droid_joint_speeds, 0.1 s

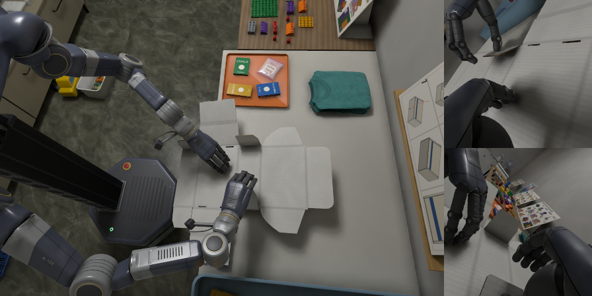R joints 26 58 -64 48 117 -58 -97, 636 -48 91, 31 45 -84, 4 87 49, 45, tips 16 17 125, 21 77 126, 4 77 125, -12 78 122, -28 80 109. L joints 52 37 -90 96 28 -45 1, 515 61 17, 27 -4 -96, -72 66 -23, 96, tips 15 13 123, 21 -105 125, 4 -107 125, -12 -107 122, -28 -103 103. Torso joints 529. Base. Camera 654 -251 901, -11 38 -92, 99 9 -8

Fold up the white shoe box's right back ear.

[-0.29, -0.05, 0.14, -0.40, 0.07, 0.02, -0.30, 0.55, 0.000, 0.000, 0.000, 0.000, 0.000, 0.000, 0.000, 0.000, 0.000, 0.000, 0.000, 0.000, 0.000, 0.000, 0.000, 0.00, 0.00, 0.00, 0.00, 0.00, 0.00, 0.00, 0.08, 0.000, 0.000, 0.000, 0.000, 0.000, 0.000, 0.000, 0.000, 0.000, 0.000, 0.000, 0.000, 0.000, 0.000, 0.000, 0.000, 0.000, 0.000, 0.00]
